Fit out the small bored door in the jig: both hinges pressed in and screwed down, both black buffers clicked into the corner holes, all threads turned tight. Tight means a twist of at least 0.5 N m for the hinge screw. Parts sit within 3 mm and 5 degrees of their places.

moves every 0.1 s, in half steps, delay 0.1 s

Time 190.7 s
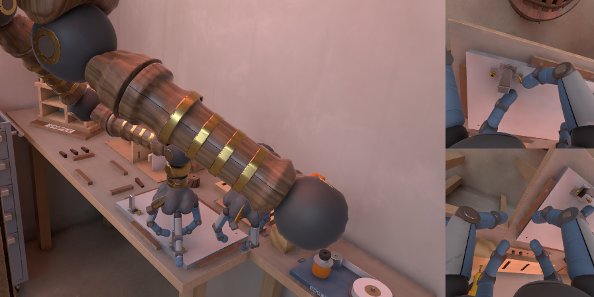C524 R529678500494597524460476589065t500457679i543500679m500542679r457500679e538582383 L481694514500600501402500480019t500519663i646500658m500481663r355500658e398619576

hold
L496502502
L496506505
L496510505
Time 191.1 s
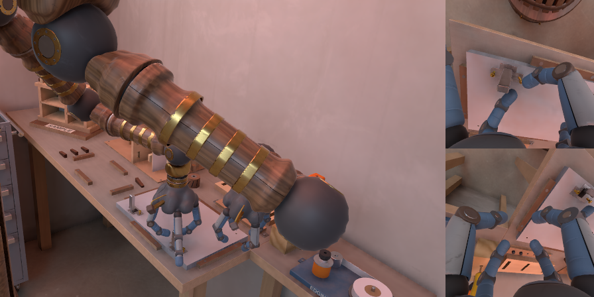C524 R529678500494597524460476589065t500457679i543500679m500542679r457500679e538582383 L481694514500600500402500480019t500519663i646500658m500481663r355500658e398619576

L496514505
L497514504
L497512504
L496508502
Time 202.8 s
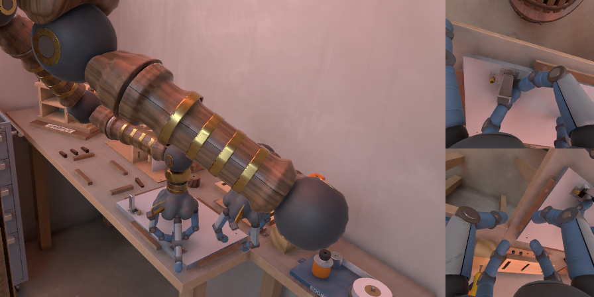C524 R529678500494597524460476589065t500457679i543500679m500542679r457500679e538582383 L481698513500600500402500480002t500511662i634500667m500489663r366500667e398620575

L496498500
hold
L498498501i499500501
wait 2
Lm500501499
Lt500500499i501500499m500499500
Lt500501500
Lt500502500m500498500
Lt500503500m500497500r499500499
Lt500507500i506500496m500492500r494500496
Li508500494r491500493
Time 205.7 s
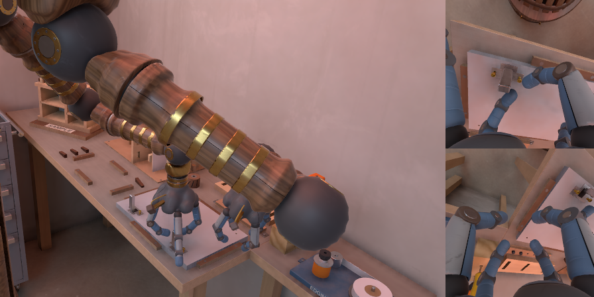C524 R529678500494597524460476589065t500457679i543500679m500542679r457500679e538582383 L481693514500600500402500480020t500519662i644500659m500480663r354500658e398619576

Li502500498
R499490503499502498500 L497498499t500502500i503500498m500498500
R503472505498508496500 L497494499i504500496
R514454513498516492500 L497484504i502500498
R524438523498524485500 L499472507
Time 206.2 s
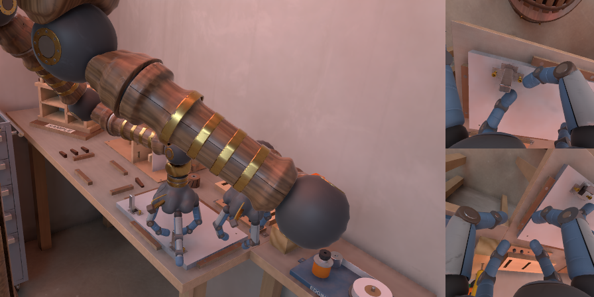C524 R530676500496597523462477590065t500457679i543500679m500542679r457500679e539581383 L481693513500600500402500480022t500521663i645500658m500479663r354500658e399619576

R534428534501534481500 L505458522503502496500
R546430543504540477500 L511444544506506494500
R557434549507544480500 L504432566510510492500e497458548
R563438552513548486500 L492426580512512489500e479450562
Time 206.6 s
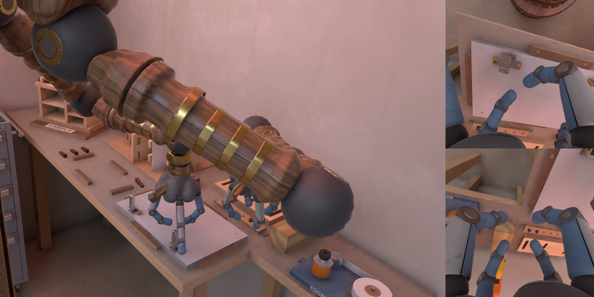C524 R539661507514596523483480596065t500457679i543500679m500542679r457500679e542580389 L483684519502600502402502482023t500521663i646500657m500479663r354500658e399615580

R569444555515550494500e506510545 L477426586516514487500e461448565
R573448558514550504500e508508552 L462432589516514487500e444448565
R577452560511550512500e510506563 L452436591515516490500e430444564
R578456562510548518500e511500574 L445442590513516491500e419442561
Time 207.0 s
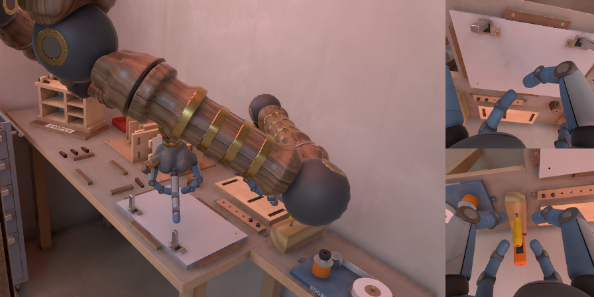C524 R555648519527594523519471594065t500457679i543500679m500542679r457500679e543582399 L479668538513598512401514493023t500521663i646500657m500479663r354500658e389604595

R577462560503546521500e514486588 L441448587511516491500e410440556
R576470559494542526500e518470607 L437452585511518494500e405438548
R569474555488536527500e515460618 L435454581508518498500e403434540
R561480549486530524500e507458617 L435460577505516502500e408434532
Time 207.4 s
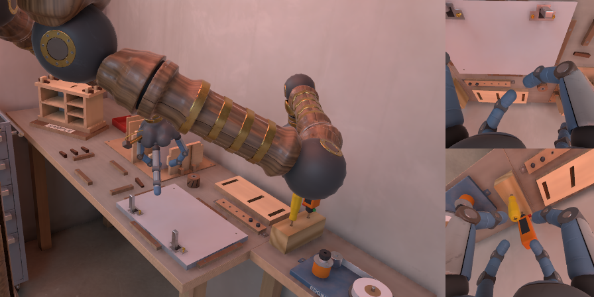C524 R573641533517597516555477580065t500457679i543500679m500542679r457500679e547578418 L467656558522596519403521508023t500521663i646500657m500479663r354500658e369590607

R555486543486524519500e501458614 L434462575505514504500e409432525
R550494536488520511500e494464606 L429462578505516504500e402428517
R540500531490516508500e488472591 L425460580505518504500e394422511
R526506518495510503500 L421462580505518504500e393420500
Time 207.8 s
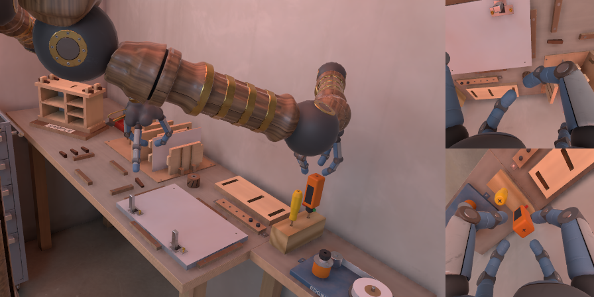C524 R585638543502600503573497569065t500457679i543500679m500542679r457500679e547569442 L453647576523595519404519522023t500521663i646500657m500479663r354500658e346575613

R513506507497506499500 L421464580503516505500e397422491
R506508499 L420468578505516509500e406420488
R503510496 L420470578507516512500e424416487
L420472578508516514500
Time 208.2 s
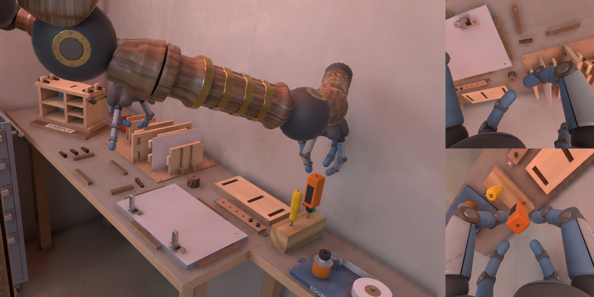C524 R589640546499600499576501564065t500457679i543500679m500542679r457500679e546567451 L435640594521596519407514535023t500521663i646500657m500479663r354500658e321557611

L420474578508514514500
L417476578508512514500
L416478576509512513500
L419482572510512510500e456446470
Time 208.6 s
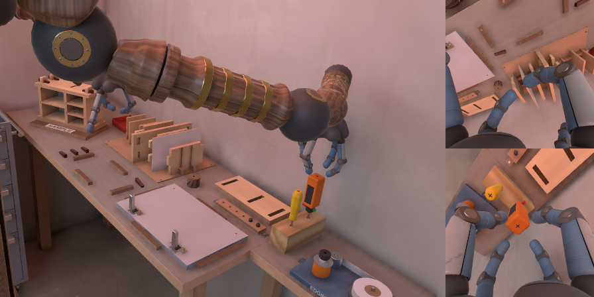C524 R589641546500600500576500565065t500457679i543500679m500542679r457500679e546568451 L416634613514596523411502546023t500521663i646500657m500479663r354500658e305540605

L425488567510510510500e463452475
L439494554507506508500
L452500542506504506500
L466506530505502504500
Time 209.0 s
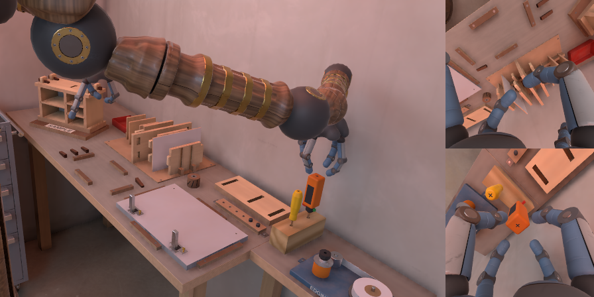C524 R589640546500600500576500565065t500457679i543500679m500542679r457500679e545567451 L400632628509596528416493553023t500521663i646500657m500479663r354500658e295529598

L481502520503502501500
L490500508
L497498499503500501500
L500498496
